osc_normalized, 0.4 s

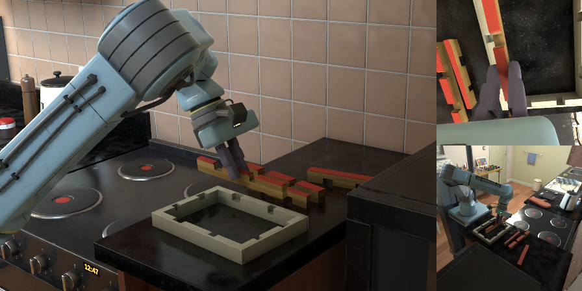R 522 -126 1079, 4 -47 -88, -99 7 -8, 11. Camera -260 -825 1471, 69 65 -31, 68 -74 -4

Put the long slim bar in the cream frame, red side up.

[-0.369, -0.027, -0.145, 0.002, 0.105, 0.027, 1.00]
